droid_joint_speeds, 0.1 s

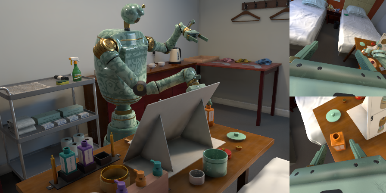R joints 47 -5 -36 74 12 -108 -83, 638 -110 112, 61 -37 -70, -51 -86 0, 67. L joints -1 75 41 136 95 -73 -134, 458 350 430, 88 -26 -40, -28 -96 0, 110. Torso joints 318. Base. Camera 1044 -1397 534, -50 82 -27, 86 51 -4

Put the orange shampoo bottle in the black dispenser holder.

[0.20, 0.12, -0.15, -0.61, -0.05, 0.63, -0.05, 0.39, 0.00, 0.00, 0.00, 0.00, 0.00, 0.01, 0.00, 0.00, 0.000, 0.000, 0.000, 0.00]
